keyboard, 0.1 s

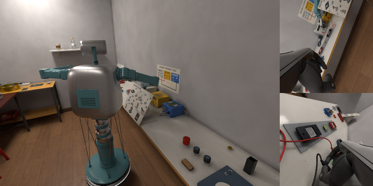R 16 650 1573, 19 98 9, -41 0 91, 1, tips 18 34 106, 19 56 108, 6 45 63. L -709 445 1581, -5 94 33, -99 0 -15, 9, tips 18 -30 106, 18 -64 108, 6 -44 74. Base. Camera 698, -1 36 93, 100 4 0

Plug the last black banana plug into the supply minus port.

R> x1
